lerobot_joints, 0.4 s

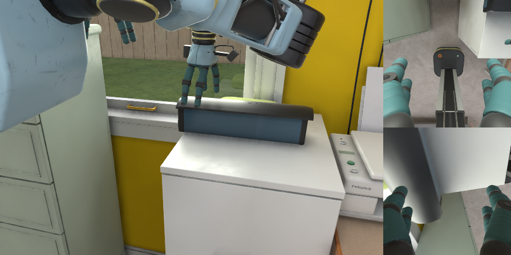R joints 65 39 -64 87 -109 95 53, 532 -196 136, 2 4 -100, -98 17 -1, 112, tips 19 -66 131, 19 66 131, -19 66 131, -19 -66 131. L joints 115 20 -102 93 -67 86 -20, 448 25 288, 0 0 -100, 0 -100 0, 112, tips 19 66 131, 19 -66 131, -19 -66 131, -19 66 131. Torso joints 814. Camera -239 -380 383, 88 24 -40, 26 -96 0
{"right_j1.pos": 64.6, "right_j2.pos": 39.0, "right_j3.pos": -64.1, "right_j4.pos": 87.4, "right_j5.pos": -109.2, "right_j6.pos": 95.2, "right_j7.pos": 52.6, "right_grip.pos": 100, "right_thumb_x.pos": 18.6, "right_thumb_y.pos": -65.9, "right_thumb_z.pos": 131.1, "right_index_x.pos": 18.6, "right_index_y.pos": 65.8, "right_index_z.pos": 131.2, "right_middle_x.pos": -18.6, "right_middle_y.pos": 65.8, "right_middle_z.pos": 131.2, "right_ring_x.pos": -18.6, "right_ring_y.pos": -65.8, "right_ring_z.pos": 131.2, "left_j1.pos": 115.1, "left_j2.pos": 19.7, "left_j3.pos": -102.2, "left_j4.pos": 93.0, "left_j5.pos": -66.7, "left_j6.pos": 85.8, "left_j7.pos": -20.2, "left_grip.pos": 100, "left_thumb_x.pos": 18.6, "left_thumb_y.pos": 66.1, "left_thumb_z.pos": 131.0, "left_index_x.pos": 18.6, "left_index_y.pos": -66.2, "left_index_z.pos": 131.0, "left_middle_x.pos": -18.6, "left_middle_y.pos": -66.1, "left_middle_z.pos": 131.0, "left_ring_x.pos": -18.6, "left_ring_y.pos": 66.2, "left_ring_z.pos": 131.0, "t1.pos": 814.3}

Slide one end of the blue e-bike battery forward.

{"right_j1.pos": 71.5, "right_j2.pos": 21.0, "right_j3.pos": -67.4, "right_j4.pos": 60.7, "right_j5.pos": -112.0, "right_j6.pos": 91.2, "right_j7.pos": 35.3, "right_grip.pos": 100, "right_thumb_x.pos": 18.6, "right_thumb_y.pos": -65.8, "right_thumb_z.pos": 131.2, "right_index_x.pos": 18.6, "right_index_y.pos": 65.7, "right_index_z.pos": 131.2, "right_middle_x.pos": -18.6, "right_middle_y.pos": 65.7, "right_middle_z.pos": 131.2, "right_ring_x.pos": -18.6, "right_ring_y.pos": -65.7, "right_ring_z.pos": 131.2, "left_j1.pos": 115.1, "left_j2.pos": 21.4, "left_j3.pos": -102.5, "left_j4.pos": 95.0, "left_j5.pos": -67.1, "left_j6.pos": 85.5, "left_j7.pos": -19.9, "left_grip.pos": 100, "left_thumb_x.pos": 18.6, "left_thumb_y.pos": 66.1, "left_thumb_z.pos": 131.0, "left_index_x.pos": 18.6, "left_index_y.pos": -66.2, "left_index_z.pos": 131.0, "left_middle_x.pos": -18.6, "left_middle_y.pos": -66.1, "left_middle_z.pos": 131.0, "left_ring_x.pos": -18.6, "left_ring_y.pos": 66.2, "left_ring_z.pos": 131.0, "t1.pos": 814.3}
